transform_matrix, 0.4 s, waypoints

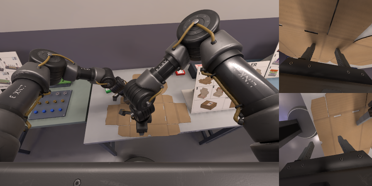R 337 -9 99, 6 0 -100, 100 4 6, 80. L 531 13 18, 2 -54 -84, 100 3 0, 65. Base. Head 0 54. Camera 121 -1 687, 58 0 -81, 0 -100 0
right matrix: -0.036 0.997 0.062 0.337 0.999 0.036 0.001 -0.009 -0.001 0.062 -0.998 0.099; gripper: 0.080
left matrix: -0.023 1.000 0.015 0.531 0.844 0.028 -0.535 0.013 -0.535 0.001 -0.845 0.018; gripper: 0.065
base: 0.000 0.000 0.000
head: 0.000 0.951

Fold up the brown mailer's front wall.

right matrix: -0.037 0.997 0.060 0.344 0.999 0.037 0.000 0.023 -0.002 0.060 -0.998 0.070
left matrix: -0.024 1.000 0.016 0.540 0.849 0.029 -0.527 0.051 -0.528 0.001 -0.849 0.013
